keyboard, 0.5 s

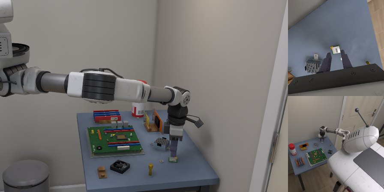R 153 685 1198, -1 100 0, -5 0 -100, 30. Base. Camera 725, 2 36 93, 100 -6 0

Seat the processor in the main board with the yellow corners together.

> d1 f7 s1 e1
